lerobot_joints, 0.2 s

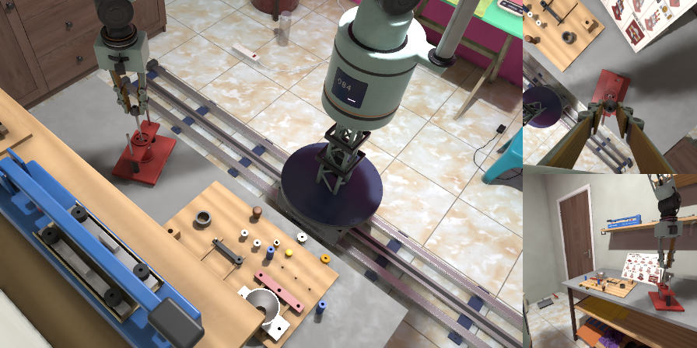R joints 28 45 99 0 36 -65, 738 -384 256, 0 0 -100, 60 -80 0, 32. Torso joints 273. Camera 1284 482 1262, -49 -34 -80, -65 76 7
{"j1.pos": 28.4, "j2.pos": 45.1, "j3.pos": 98.8, "j4.pos": -0.2, "j5.pos": 36.2, "j6.pos": -65.3, "grip.pos": 18, "t1.pos": 273.2}

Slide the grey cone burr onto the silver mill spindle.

{"j1.pos": 28.4, "j2.pos": 45.8, "j3.pos": 98.8, "j4.pos": -0.2, "j5.pos": 35.6, "j6.pos": -65.3, "grip.pos": 13, "t1.pos": 273.2}
